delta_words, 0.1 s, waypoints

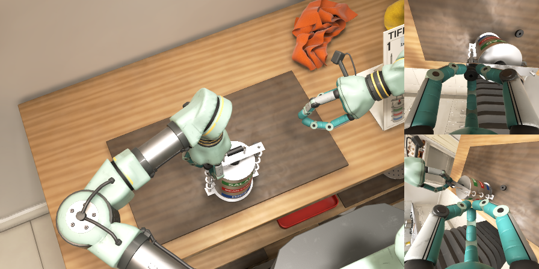R 210 950 499, -81 58 -11, 57 82 8, 3, tips 0 -9 147, 8 5 146, -9 5 147. L -10 1003 408, 0 100 0, 54 0 84, 20, tips 0 17 147, 15 -10 146, -16 -9 146. Base. Camera 1205, -2 90 43, 100 3 0

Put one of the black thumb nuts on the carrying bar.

R left 70 down 20 near 40 tipaway 0i500500500m500500500 L left 1 ccw 1 open 8t500504500i503498500m497498500 B500500500
